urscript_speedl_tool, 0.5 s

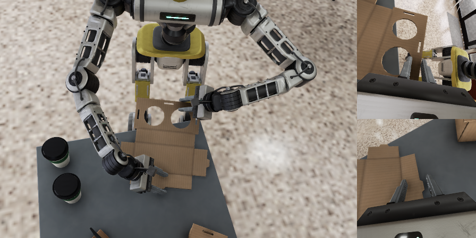R 48 1067 364, 72 69 -5, -7 0 -100, 50. L 109 991 631, -65 69 31, 7 -36 93, 24. Base. Camera 1085, 8 86 50, 100 -9 0

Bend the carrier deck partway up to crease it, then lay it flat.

speedl(in_tool([0.021, -0.001, -0.021, 0.00, 0.00, 0.00]), a=5) # right
rq_move(140) # right
speedl(in_tool([-0.084, -0.014, 0.094, 0.44, 0.01, 0.40]), a=5) # left
rq_move(206) # left
set_base([0.000, 0.000, 0.000])
